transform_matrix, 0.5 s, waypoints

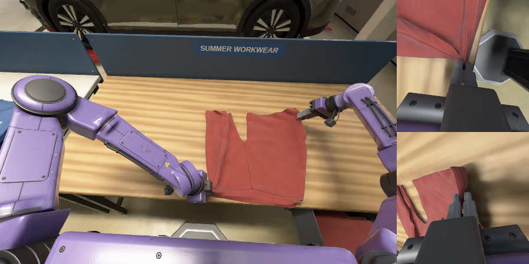R 640 -454 908, 31 37 -88, -10 -91 -41, 8. L 287 -18 862, 10 -33 -94, -99 -1 -10, 4. Base. Head 3 54. Camera 123 3 1471, 58 3 -81, 5 -100 0
right matrix: 0.947 -0.096 0.305 0.640 -0.210 -0.906 0.368 -0.454 0.241 -0.413 -0.878 0.908; gripper: 0.008
left matrix: -0.028 -0.995 0.099 0.287 -0.945 -0.006 -0.327 -0.018 0.326 -0.102 -0.940 0.862; gripper: 0.004
base: 0.000 0.000 0.000
head: 0.050 0.949

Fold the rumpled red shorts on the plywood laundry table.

right matrix: 0.948 -0.097 0.302 0.640 -0.213 -0.900 0.380 -0.455 0.235 -0.424 -0.874 0.902; gripper: 0.005
left matrix: -0.028 -0.995 0.098 0.287 -0.945 -0.006 -0.327 -0.018 0.326 -0.102 -0.940 0.862; gripper: 0.005
base: 0.000 0.000 0.001
